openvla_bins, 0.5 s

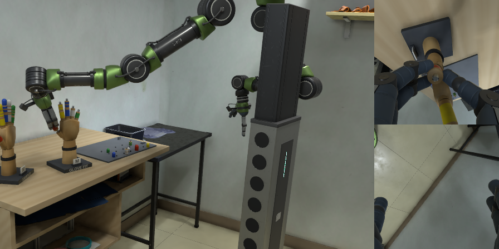R 270 -2 1990, -10 73 67, -31 -66 68, 126, tips 0 -75 146, 12 74 147, -12 74 147. L -535 -3 1482, 12 82 56, -54 -42 73, 10, tips 0 14 145, 12 -12 147, -12 -13 146. Base. Camera 552, 7 -97 -22

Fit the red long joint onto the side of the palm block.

128 128 128 128 128 128 255 128 128 128 128 128 128 128 128 128 130 132 132 128 127 128 0 128 128 128 128 128 128 128 128 128 128 128 128
